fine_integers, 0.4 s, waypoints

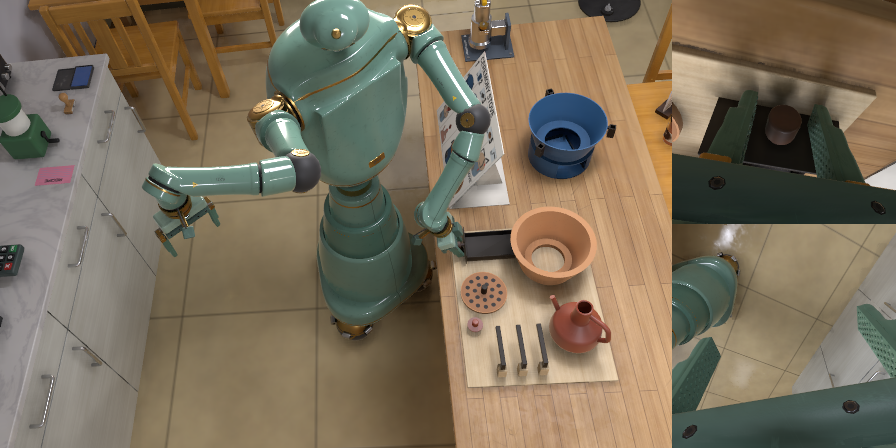R 195 -580 542, 0 0 -100, 0 -100 0, 110. L 424 70 26, 26 32 -91, -78 62 0, 42. Base. Camera 1137 -716 1821, -48 26 -84, 62 77 -12
19541,-57951,54179,31412,17,-50,11000,42419,6979,2641,-11942,24719,2594,4187,0,0,0

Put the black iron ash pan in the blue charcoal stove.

19543,-57958,54169,31410,18,-50,11000,42420,6986,2566,-11928,24724,2553,4187,-1,-1,-2
